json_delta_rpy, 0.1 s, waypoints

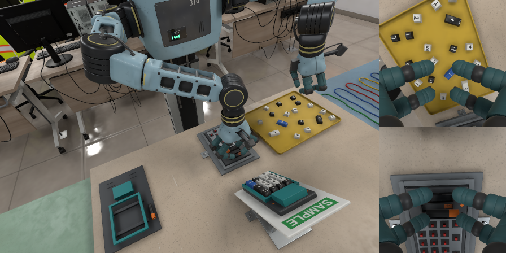R 524 -43 40, 14 -1 -99, -3 -100 0, 19, tips 19 -18 108, 19 18 107, -19 23 110, -19 -23 110. L 471 248 130, 7 16 -98, 93 -37 0, 17, tips 19 17 109, 19 -16 109, -19 -16 109, -19 16 109. Base. Camera 817 -248 543, -67 18 -72, 39 91 -13

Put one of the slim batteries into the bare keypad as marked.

{"right": {"position": {"x": 0.6, "y": 7.6, "z": -0.4}, "rotation": {"roll": 0.1, "pitch": -0.3, "yaw": 1.0}, "thumb": {"thumb_x": 0.0, "thumb_y": 0.0, "thumb_z": 0.1}, "index": {"index_x": 0.0, "index_y": -0.1, "index_z": -0.1}, "middle": {"middle_x": 0.0, "middle_y": -6.0, "middle_z": -2.4}, "ring": {"ring_x": 0.0, "ring_y": 6.0, "ring_z": -2.8}}, "left": {"position": {"x": 0.0, "y": -0.7, "z": 0.2}, "thumb": {"thumb_x": 0.0, "thumb_y": 0.3, "thumb_z": 0.0}, "index": {"index_x": 0.0, "index_y": -0.3, "index_z": 0.2}, "middle": {"middle_x": 0.0, "middle_y": -0.3, "middle_z": 0.2}, "ring": {"ring_x": 0.0, "ring_y": 0.3, "ring_z": 0.2}}, "base": {"forward": 0.2, "left": 0.0, "turn_left": 0.0}}
